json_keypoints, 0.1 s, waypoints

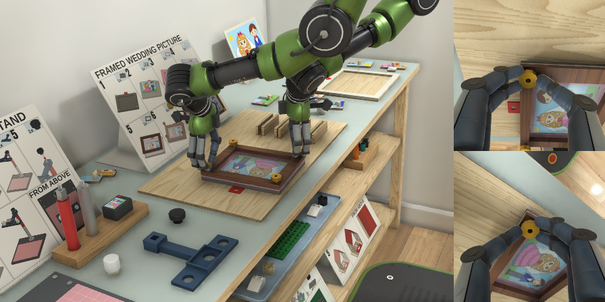R 344 104 54, 1 2 -100, -62 79 1, 16, tips 0 -18 145, 12 15 146, -12 15 146. L 523 248 53, 1 1 -100, -2 -100 -1, 16, tips 0 17 145, 12 -16 146, -12 -16 146. Base. Camera -168 1282 684, 47 -77 -44, -87 -49 -8
{"right": {"points": [343.1, 102.2, 173.7, 354.8, 90.0, 53.6, 332.9, 118.0, 53.9], "thumb": [0.0, -17.6, 144.8], "index": [11.5, 15.4, 146.0], "middle": [-11.5, 14.7, 145.9]}, "left": {"points": [521.5, 247.0, 173.3, 522.2, 229.8, 53.2, 523.1, 265.8, 53.4], "thumb": [0.0, 17.3, 144.9], "index": [11.5, -16.0, 145.9], "middle": [-11.5, -15.5, 145.7]}, "base": [0.0, 0.0, 0.000]}

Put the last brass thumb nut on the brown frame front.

{"right": {"points": [340.6, 104.3, 173.8, 336.9, 95.1, 53.7, 345.4, 114.5, 53.8], "thumb": [0.0, -8.7, 141.9], "index": [11.5, 7.8, 143.3], "middle": [-11.5, 9.3, 144.0]}, "left": {"points": [521.0, 249.1, 173.3, 511.9, 244.5, 53.3, 531.4, 254.6, 53.4], "thumb": [0.0, 8.3, 141.9], "index": [11.5, -10.9, 143.9], "middle": [-11.5, -8.4, 143.7]}, "base": [0.3, -0.7, 0.000]}
